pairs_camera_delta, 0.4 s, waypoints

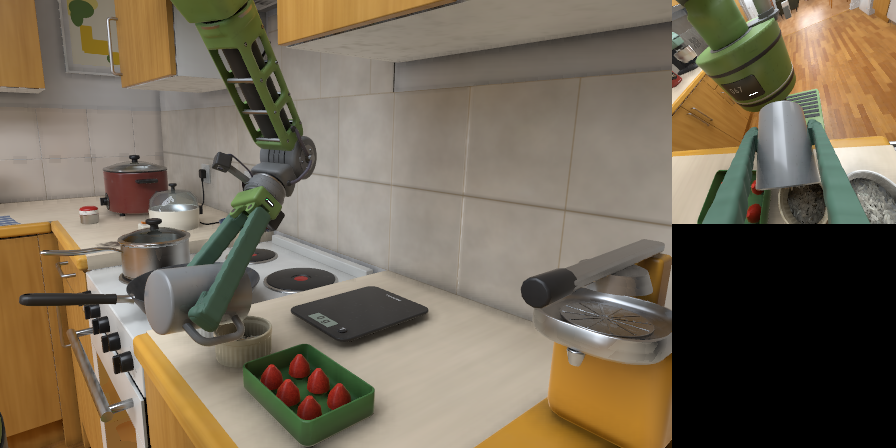R -208 123 615, -39 75 -53, -71 11 69, 96. Camera 351, 1 -98 -21

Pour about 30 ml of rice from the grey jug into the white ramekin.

position x=-3 y=+6 z=-2 rotation rx=+11.0 ry=+2.4 rz=-10.7 grip=-9
